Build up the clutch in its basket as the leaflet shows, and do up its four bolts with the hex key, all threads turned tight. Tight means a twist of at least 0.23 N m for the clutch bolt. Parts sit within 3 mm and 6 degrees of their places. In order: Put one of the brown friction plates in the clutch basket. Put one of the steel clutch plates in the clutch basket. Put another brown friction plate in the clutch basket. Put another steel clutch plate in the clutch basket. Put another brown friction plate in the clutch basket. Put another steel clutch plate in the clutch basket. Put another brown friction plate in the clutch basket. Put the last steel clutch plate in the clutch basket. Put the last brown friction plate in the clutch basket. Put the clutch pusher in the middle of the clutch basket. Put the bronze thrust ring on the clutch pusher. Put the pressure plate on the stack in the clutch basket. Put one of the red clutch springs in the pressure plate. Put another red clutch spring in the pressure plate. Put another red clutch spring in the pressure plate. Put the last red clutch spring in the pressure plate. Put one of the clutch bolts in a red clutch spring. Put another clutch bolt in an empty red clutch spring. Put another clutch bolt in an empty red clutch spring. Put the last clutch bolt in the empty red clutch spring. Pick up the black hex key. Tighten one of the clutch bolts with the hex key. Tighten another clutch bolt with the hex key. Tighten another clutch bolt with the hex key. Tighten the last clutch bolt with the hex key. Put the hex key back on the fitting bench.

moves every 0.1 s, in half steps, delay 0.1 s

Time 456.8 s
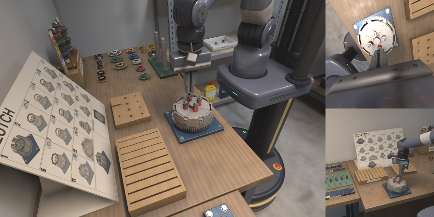C539 R518584377500600499400500500004e569475423

R500502500499616498500
R501502502499618498500
R499502503499618498500
R499502503499618498500
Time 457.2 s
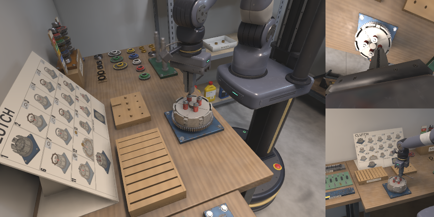C539 R518584377500600499436501577004e569475423

R501502502500620500500
R501502502502620499500
R501502502499618498500
R499502503499618498500
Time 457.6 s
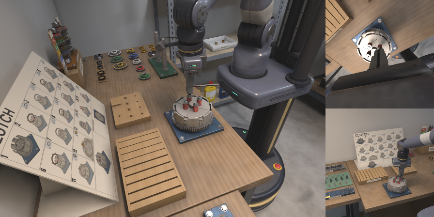C539 R518584377500600500519500598004e569475423

R499500503500618500500
R501500502500620500500
R501500502500620500500
R499500503499618498500
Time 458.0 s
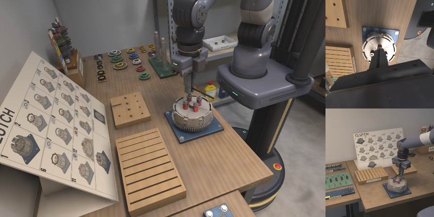C539 R518584377500600500588500547004e569475423

R499500503499618498500
R499500503500618500500
R501500502500610500500
R501500502500568500500
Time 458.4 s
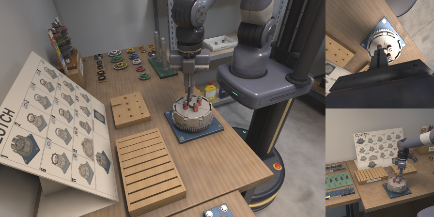C539 R518584377500600500593500463004e569475423

R501500502500526500500
hold
hold
R499482503500460500500
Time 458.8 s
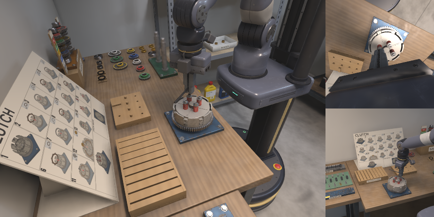C539 R518584377500600500583500444004e569475423

R499466503500418500500
R501472502500396500500
R500490500500384500500
R500500500500382500500
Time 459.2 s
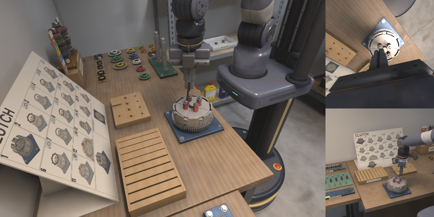C539 R518579377500600500600500502004e571474425

R499502503501380502500
R501502502499380503500
R501502502498380501500
R501502502500378500500
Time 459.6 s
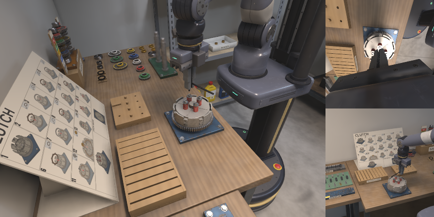C539 R518580377500600500561500579004e571474425

R499500503500380500500
R498500501500380500500
R501500502501378502500
R501502502501380502500
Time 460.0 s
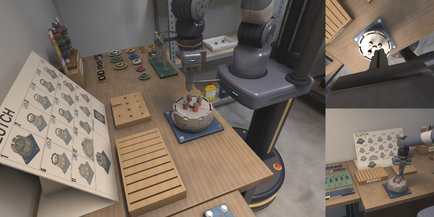C539 R518580377501600500476501597004e570474425

R501502502500380500500
R499502503500380500500
R501500502500380500500
R501500502501380502500
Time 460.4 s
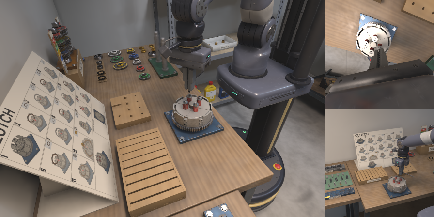C539 R518581377500600500409501541004e570474424

R501502502499380503500
R501502502500380500500
R499500503500380500500
R498500501500378500500
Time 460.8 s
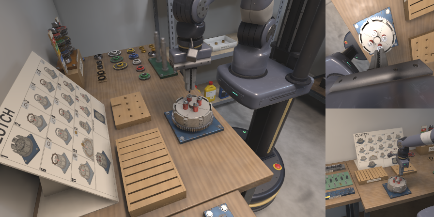C539 R518581377501600500411500454004e570474424

R501502502499380503500
R501504502499380503500
R501506502500388500500
R499510503500428500500
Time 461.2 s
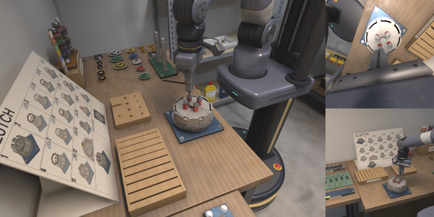C539 R518582377500600500480500402004e570475424

R499512503
R501506502500496500500
hold
hold
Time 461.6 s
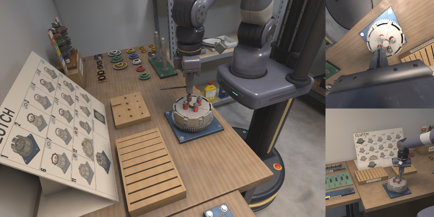C539 R518584377501600500501500400004e569475423

hold
R501500502500550500500
R501502502500598500500
R501502502500616500500
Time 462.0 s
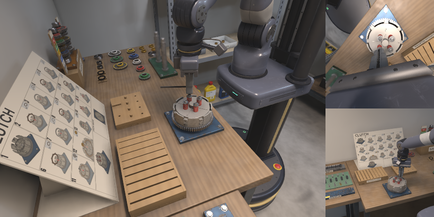C539 R518584377500600500466500406004e569475423

R501502502499618498500
R501502502499620498500
R501502502499618498500
R501502502500618500500
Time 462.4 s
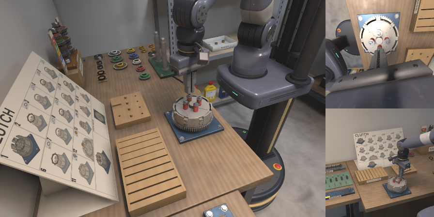C539 R518584377500600500406500466004e569475423

R501502502500620500500
R500502500499618498500
R500502500499618498500
R500502500499618498500
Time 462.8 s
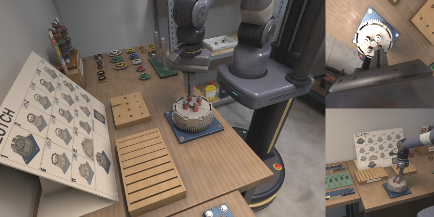C539 R518584377500600500414500551004e569475423

R499502503499620498500
R499502503499618498500
R501502502500618500500
R501502502500618500500
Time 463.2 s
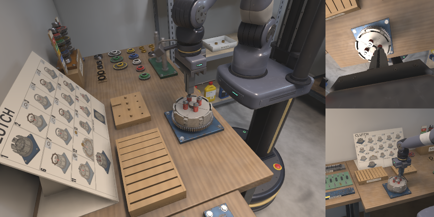C539 R518584377501600500485500599004e569475423

R501500502500620500500
R499500503499618498500
R499500503499618498500
R499500503500620500500
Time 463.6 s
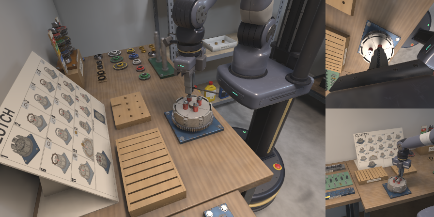C539 R518584377501600499567500574004e569475423

R501500502500620500500
R501500502500618500500
R501500502500620500500
R499500503499620498500
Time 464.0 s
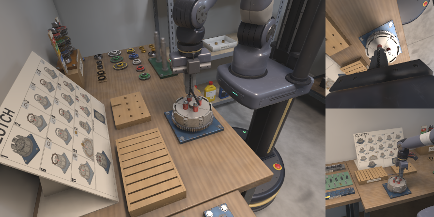C539 R518584377500600500600500495004e569475423

R499500503499612498500
R499500503500570500500
hold
hold
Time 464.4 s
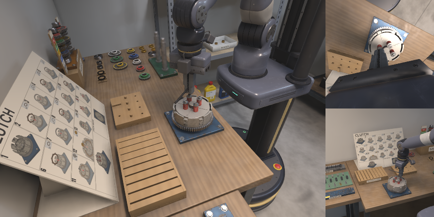C539 R518584377500600499583500444004e569475423

hold
R501482502500460500500
R501466502500418500500
R501472502500396500500
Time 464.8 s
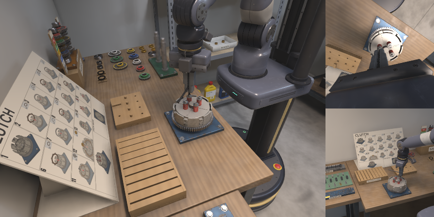C539 R518581377500600499596500471004e570474425

R498490501501386502500
R498500501501380502500
R501502502500378500500
R501502502500382500500
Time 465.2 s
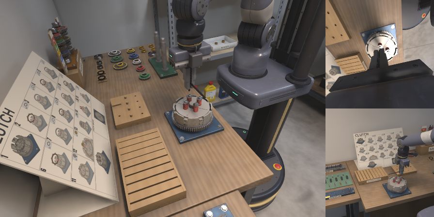C539 R518580377500600500583500556004e571474425

R501502502500382500500
R501502502500380500500
R501502502500380500500
R499500503500380500500
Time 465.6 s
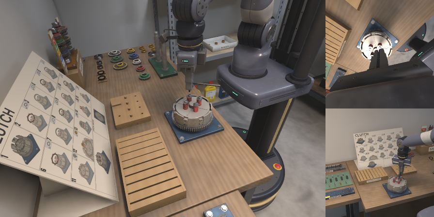C539 R518580377500600500510500600004e570474424

R499500503498380501500
R501502502498380501500
R501502502501380502500
R500500500501380502500
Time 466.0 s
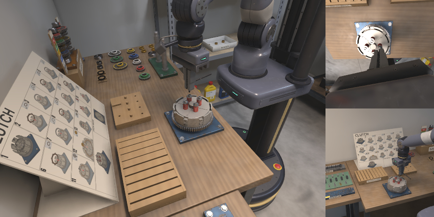C539 R518581377500600500428500570004e570474424

R500500500500378500500
R501502502500378500500
R499502503501380502500
R499500503499380503500
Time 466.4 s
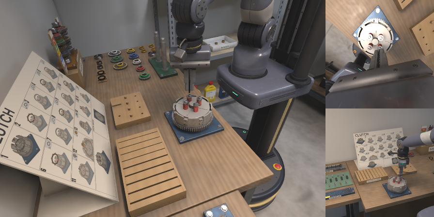C539 R518581377500600500401500487004e570475424

R501500502500380500500
R501500502500380500500
R501502502500378500500
R501504502499380503500
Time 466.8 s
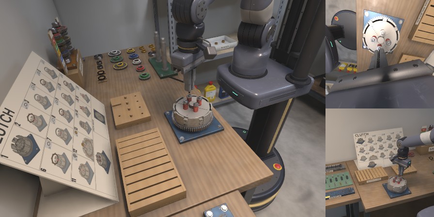C539 R518581377501600500449500414004e570475424

R499506503499388503500
R499510503500428500500
R501512502
R501508502
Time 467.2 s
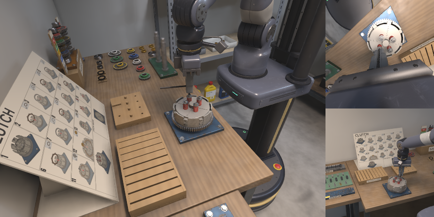C539 R518584377501600500500500400004e569475423

hold
hold
R501502502500524500500
R501502502500548500500
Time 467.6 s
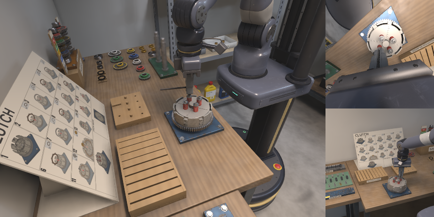C539 R518584377500600500493500400004e569475423

R501502502500558500500
R501502502500558500500
R501502502500560500500
R501502502499560498500
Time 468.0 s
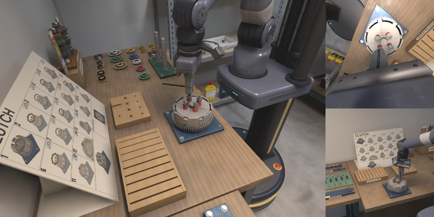C539 R518584377500600500452500412004e569475423

R501502502499558498500
R500502500500556500500
R500502500500538500500
hold
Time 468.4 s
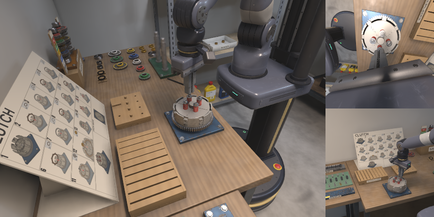C539 R518584377500600501425500434004e569475423

hold
R501502502497516499500
R501502502497528499500
R501502502498522501500
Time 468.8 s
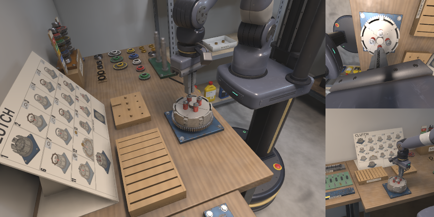C539 R518584377500600500419500442004e569475423

hold
hold
R501500502499488498500
R501498502499476498500
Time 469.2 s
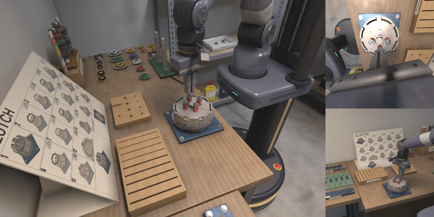C539 R518584377500600500419500442004e569475423

R499486503500482500500
R499474503
R500478500
hold
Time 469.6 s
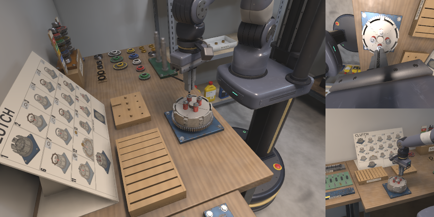C539 R518581377500600500424500435004e570474424

hold
hold
R505486497501492497500
R511476488504482495500
R526484467509462492500
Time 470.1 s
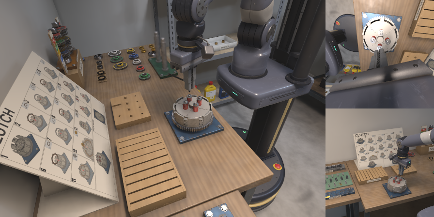C539 R519579376502600501426502432004e571474424

R539500449515442486500
R545510441517432482500
R544512439518430479500
R544520439518430479500
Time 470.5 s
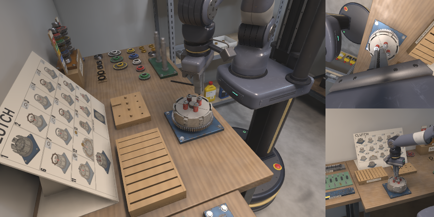C539 R527579365509599514463517409004e567479412

R543530440517430482500
R543544440517430482500
R540554444517432482500
R539562445514434482500
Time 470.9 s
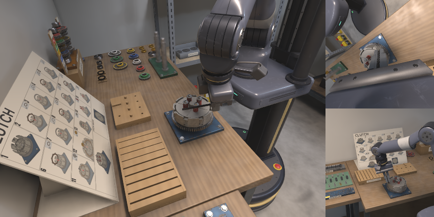C539 R536587351510594534516532407004e565489393

R537562446513436483500
R531558455512446485500
R523552465511460491500
R512546481506478494500
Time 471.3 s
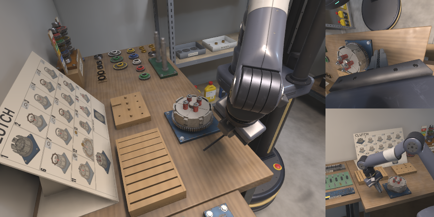C539 R543600340504588547558536427004e567502378

R504538495
R501520502
R501506502498500501500
R501498502
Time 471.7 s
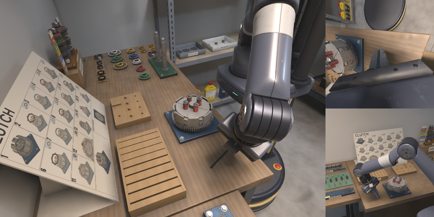C539 R544607338503588548563536431004e566505375

hold
hold
hold
R499502503
R499506503
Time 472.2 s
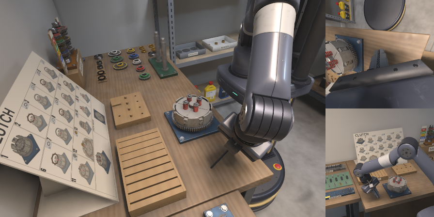C539 R544607338502588548563536431004e566505375

R501510502
R501510502
R501510502
R501498502
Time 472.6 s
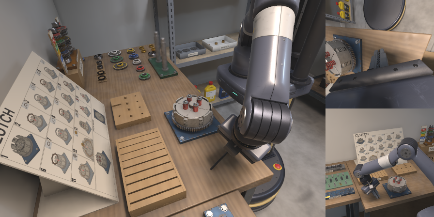C539 R544609338502588548563536431004e566506375

hold
hold
R499498503
hold
hold
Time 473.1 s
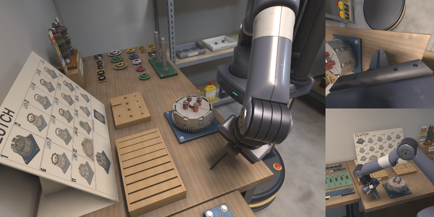C539 R544608338502588548563536431004e566506375

R499498503500498500530
R499496503
R502480503
R503460505500500500537
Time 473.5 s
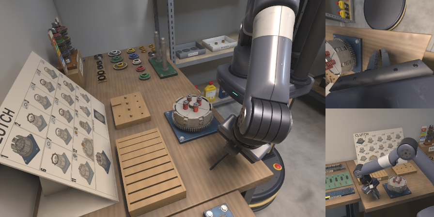C539 R544607338502588548563536431022e566505375

R506446513
R509438522
R514428534
R516422540
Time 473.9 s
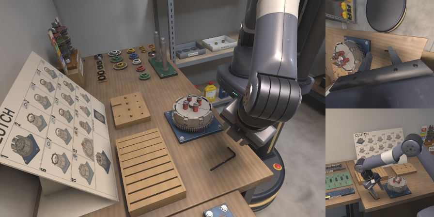C539 R546594343502588548563536431050e569496383

R514434534
R510454524
R504478514
hold
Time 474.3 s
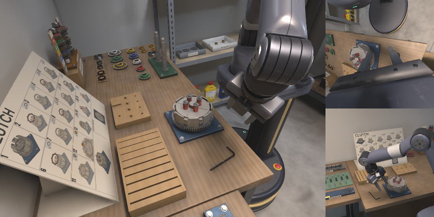C539 R548583348502588548563536431050e572490390

hold
R500498500
R501498502
hold
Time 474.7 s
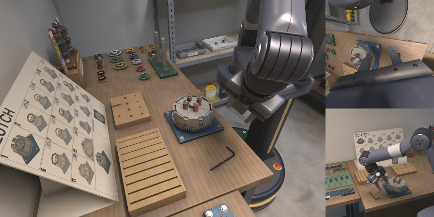C539 R548583348502588548563536431050e572490389

hold
hold
hold
hold
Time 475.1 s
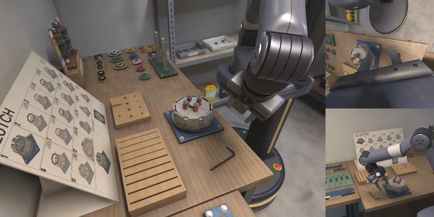C539 R548583348502588548563536431050e572490389

hold
hold
hold
hold
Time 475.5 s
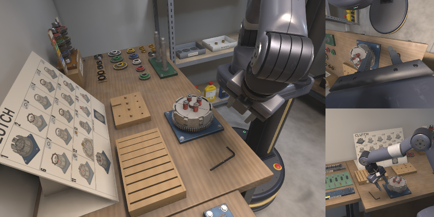C539 R548583348502588548563536431050e572490389

done
